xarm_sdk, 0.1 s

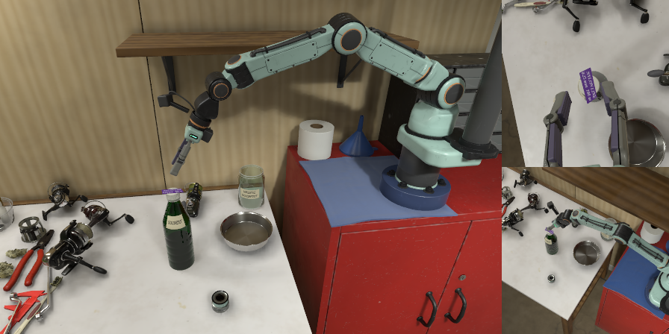R 616 17 299, 50 -1 -86, -1 -100 0, 34. Camera 544 698 661, -12 -86 -49, -99 14 0
arm.set_servo_cartesian([615.6, 17.0, 298.5, 179.9, -30.3, -0.8])
arm.set_gripper_position(315)

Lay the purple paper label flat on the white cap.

arm.set_servo_cartesian([588.2, 15.9, 331.5, 179.9, -30.0, -0.9])
